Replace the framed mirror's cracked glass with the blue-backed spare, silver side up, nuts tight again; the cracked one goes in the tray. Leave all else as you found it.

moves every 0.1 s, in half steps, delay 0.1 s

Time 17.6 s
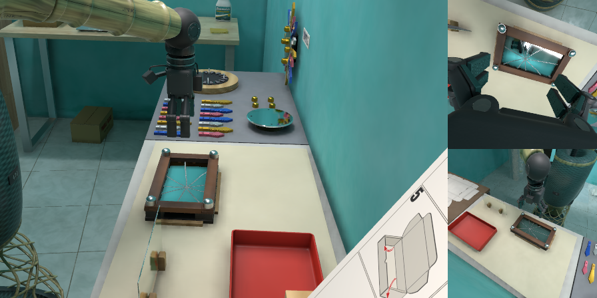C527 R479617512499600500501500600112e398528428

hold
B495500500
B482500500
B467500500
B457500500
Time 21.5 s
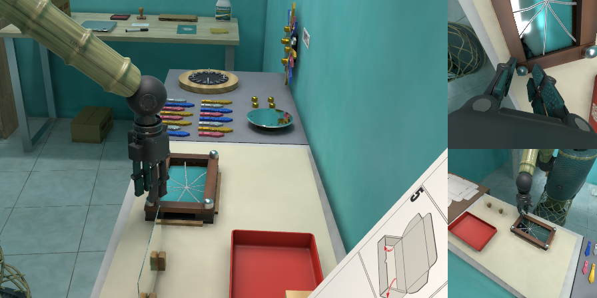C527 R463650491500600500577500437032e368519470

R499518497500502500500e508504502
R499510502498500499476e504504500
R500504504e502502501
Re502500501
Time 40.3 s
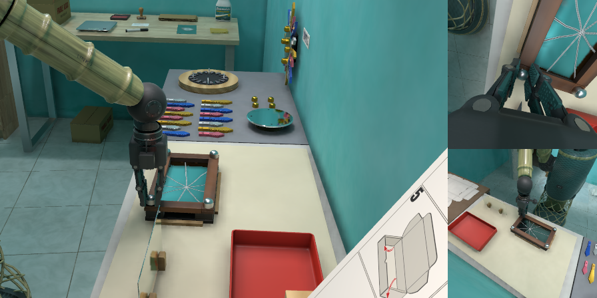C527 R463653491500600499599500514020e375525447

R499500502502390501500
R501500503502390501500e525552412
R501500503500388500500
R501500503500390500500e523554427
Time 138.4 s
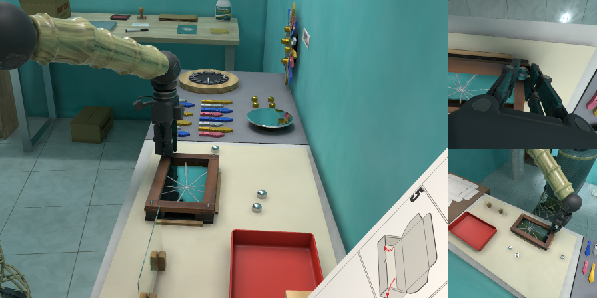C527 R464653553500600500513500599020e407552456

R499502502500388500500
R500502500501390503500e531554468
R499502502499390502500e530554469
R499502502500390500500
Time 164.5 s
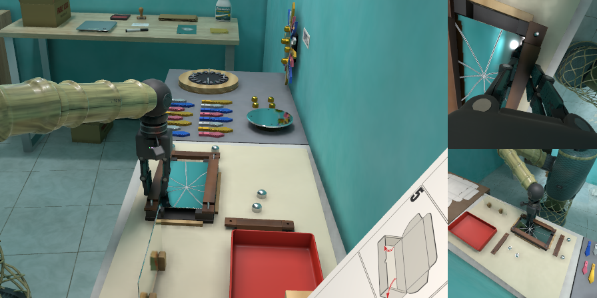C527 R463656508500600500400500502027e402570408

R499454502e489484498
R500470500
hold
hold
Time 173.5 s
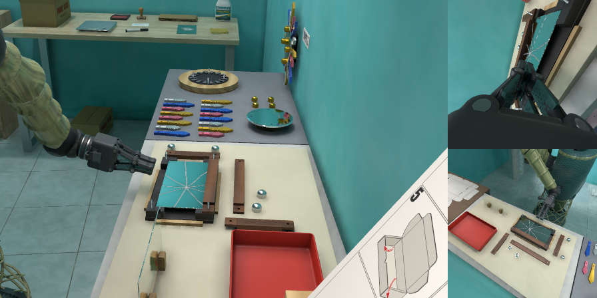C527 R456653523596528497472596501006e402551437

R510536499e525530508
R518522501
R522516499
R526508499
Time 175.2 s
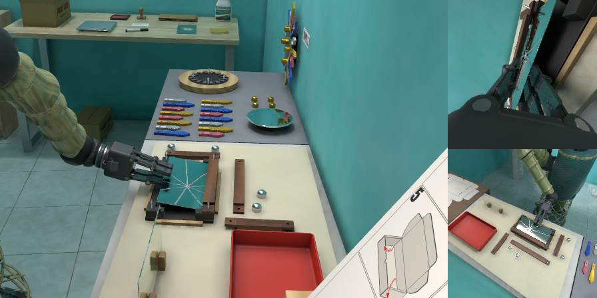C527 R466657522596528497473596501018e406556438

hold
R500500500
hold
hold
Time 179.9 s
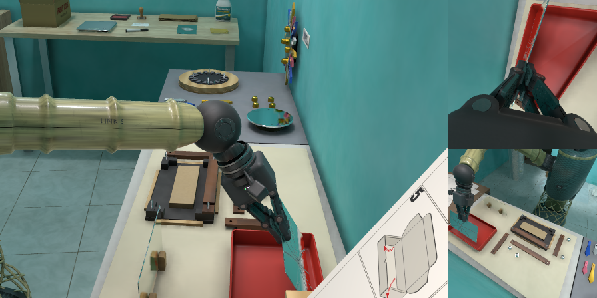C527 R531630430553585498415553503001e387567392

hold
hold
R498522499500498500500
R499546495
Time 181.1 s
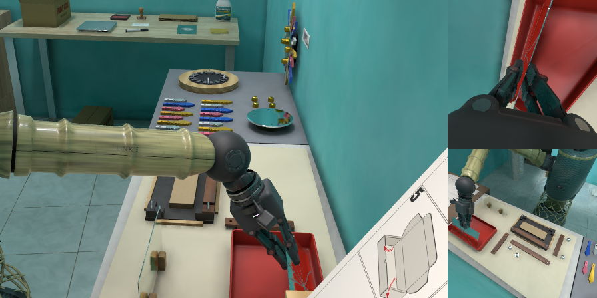C527 R535643429553585499415553502020e392573393

hold
R497500501
R484508500
R468518502
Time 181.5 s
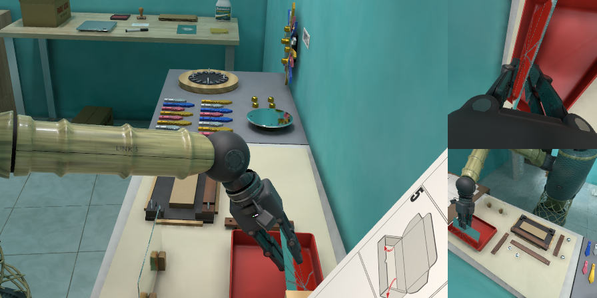C527 R535643430553585499415553502022e392573393

R464526502
R466534503
R470538503
R474538501e490508482
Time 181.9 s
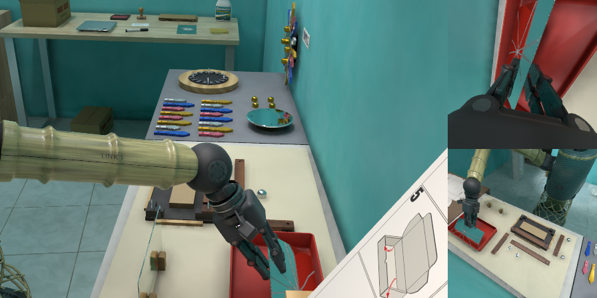C527 R527650430553585499415553502022e387571389

R478540501
R483538501
R487530502
R492520502
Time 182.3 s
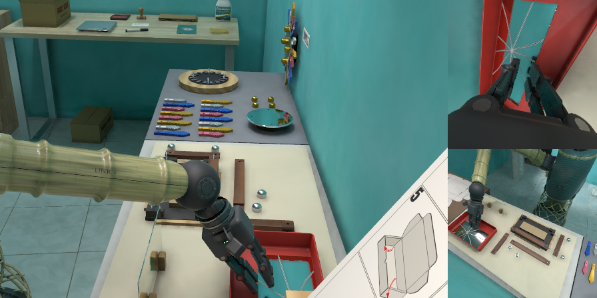C527 R523658430553585499415553502022e386573387

R492512502
R491504499
R491496499
R492494502
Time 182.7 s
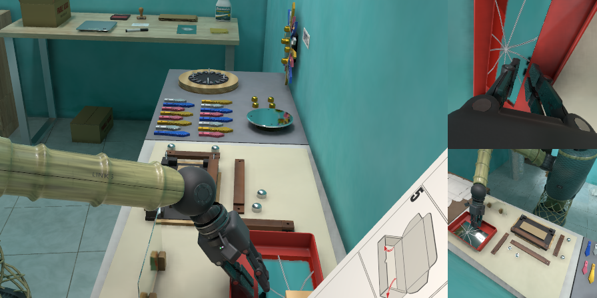C527 R521661430553585499415553502022e385573386

R496496502
hold
hold
R499482502
R499462502e490494497
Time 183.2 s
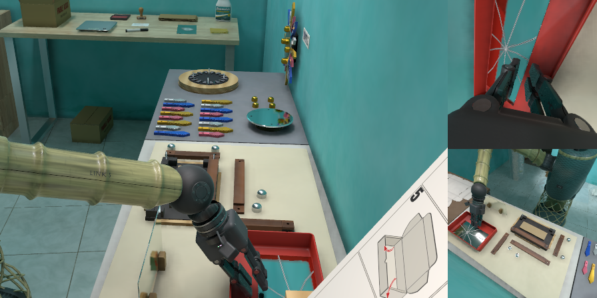C527 R521660430553585499415553502022e384572386

R499446502e486490496
R496438500499500502505e485484498
R475430494500500512500e479480496
R452426487500500523506e474478493
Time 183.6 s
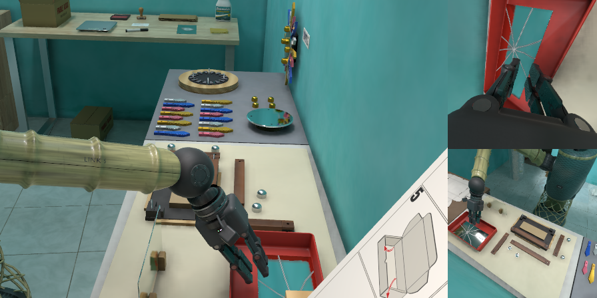C527 R520650430552585499415552502025e382570385

R426424479501500529500e462478486
R408426475500500531505e450476479
R400446472500500531500e449482476
R400470472500500531500e455490475
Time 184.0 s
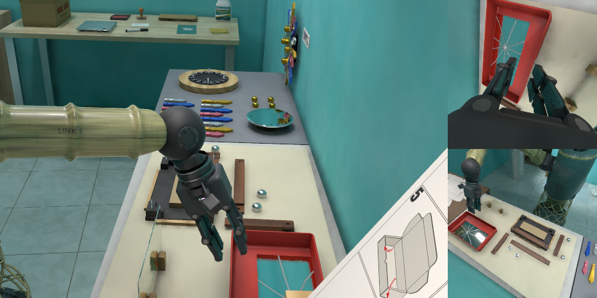C527 R505633425535593499407535502036e373565382

R401490470501500533500e457498474
R403498471501500533500e463500475
R417500478500500531500e476500485
R439502484500500531500e492498498
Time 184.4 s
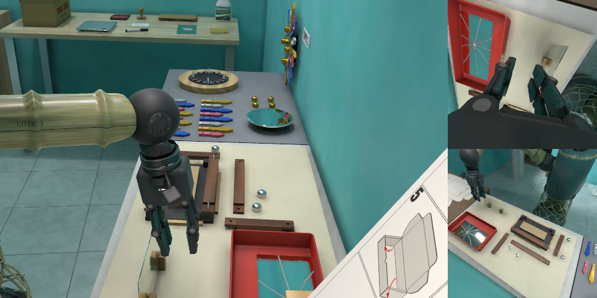C527 R484629419514599500401514502036e363564376

R467502492
R489502498499500509500
hold
hold
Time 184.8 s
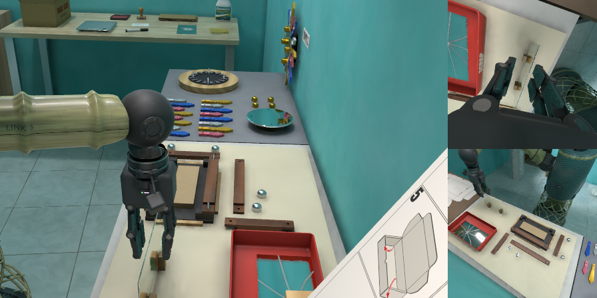C527 R475629417501600500400501502036e362564375

hold
hold
R491500530
R484502561
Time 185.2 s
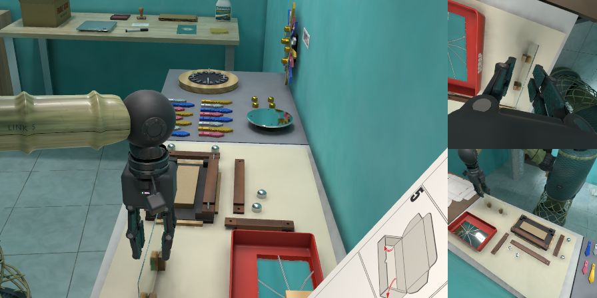C527 R475629417500600500400500503036e362564375

R481516573498502499500
R483534567e513494513
R490540540e512506503
R497532512e508510498
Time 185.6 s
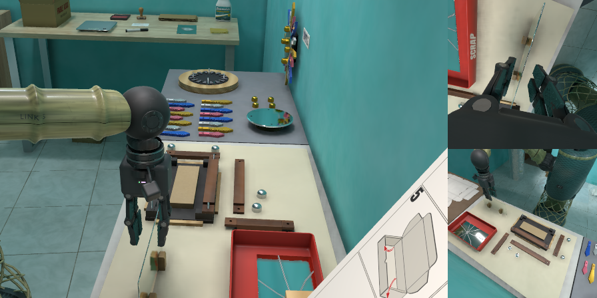C527 R471635431500600499400500503036e363561379

R499520502e505508496
R499512502
hold
hold
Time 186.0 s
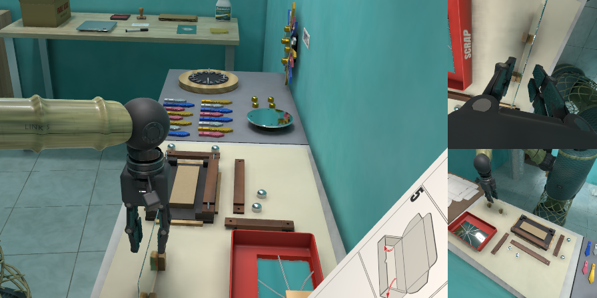C527 R471639432500600499400500503036e365562378

R500498500499500502464
hold
hold
hold
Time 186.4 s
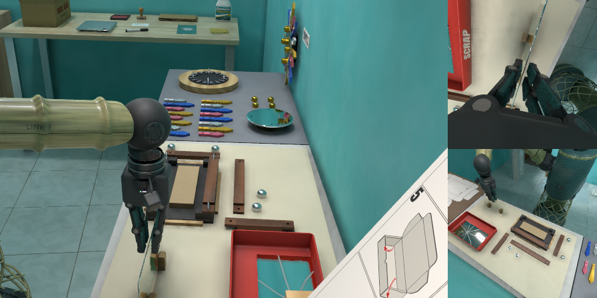C527 R471639432499600499400499503002e365562379

hold
R499500502500500500500
R499498502
R499488502
R499472502
R499448502
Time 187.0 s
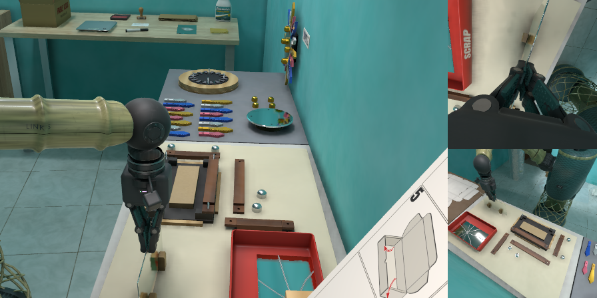C527 R471638432500600499400500503001e365562379

R499434502
R499454502e493492503
R500484500e498504496
Re499502497
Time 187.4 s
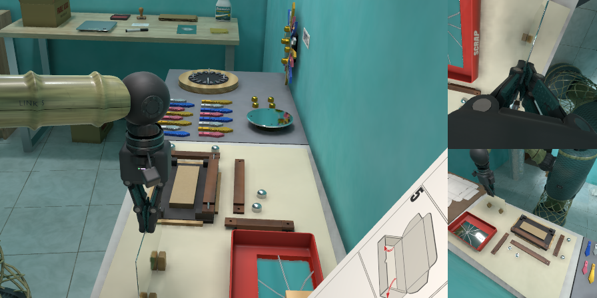C527 R471627432500600499400500503001e363559380

hold
R498498508500500496500
R496498530500500481500
R495498555499500467500
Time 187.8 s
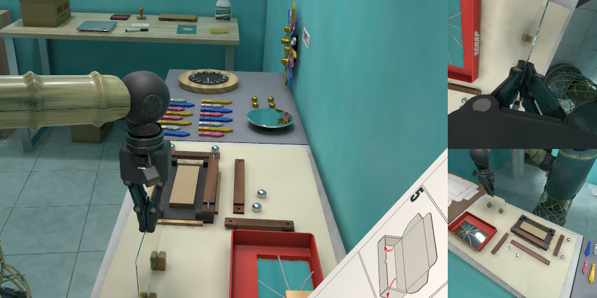C527 R471627432501600499400501503001e363559379

R492496586500500458500
R487496609503502457500e476476509
R487496618503502457500e485468521
R487496618501500456500e491458534
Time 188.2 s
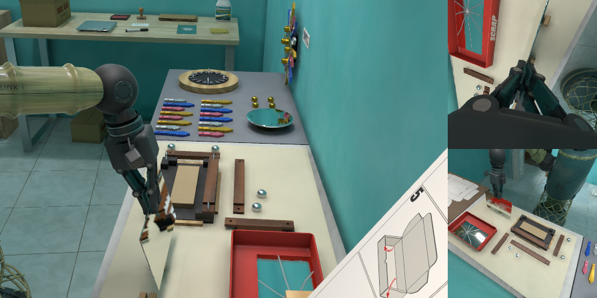C527 R470627449529596499404529504001e357554380

R487496618501500456500e497450547
R486496620503500457500e505444561
R487496618502498459500e514444574
R487500618500500458500e527450582
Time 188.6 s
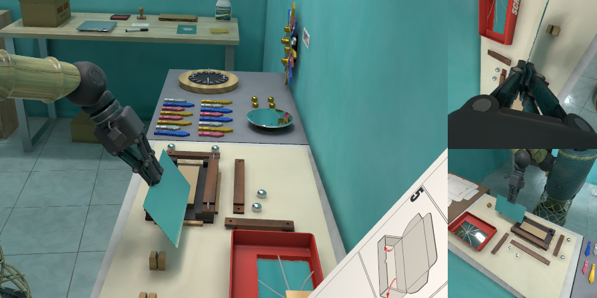C527 R467627475558581499419558505001e356543391

R487518618500500458500e552466588
R487540618500500458500e582486596
R487560618501500456500e610506609
R488572617501500456500e628524624
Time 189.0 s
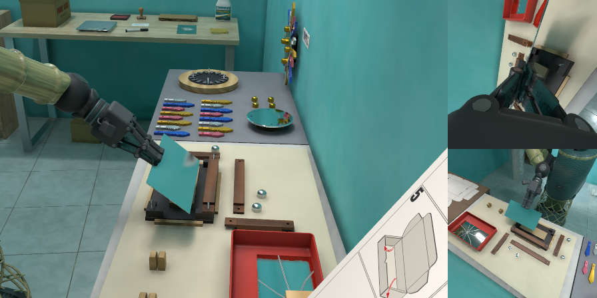C527 R465630497578563498437578505001e368536410

R490574597501498456500
R491570572502498459500
R495544539501498475500
R497514512501500491500
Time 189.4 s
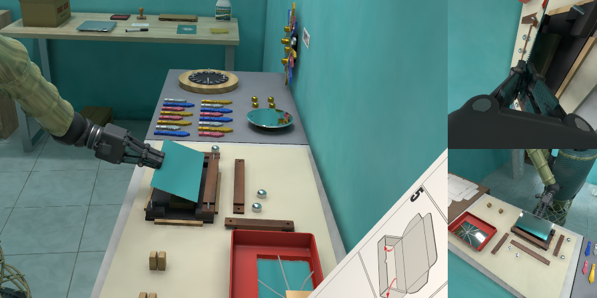C527 R462647521595531498469595505001e394543437

hold
R498498499
hold
hold
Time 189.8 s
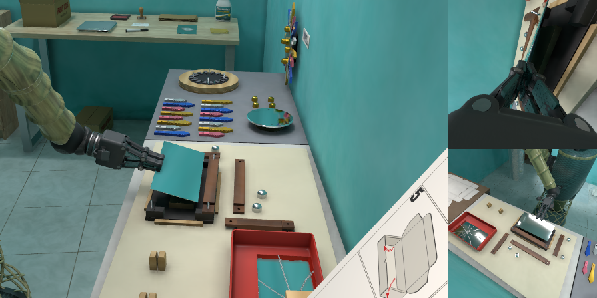C527 R462649523596528499472596506001e397545440

hold
hold
R500500500
R501500498
hold
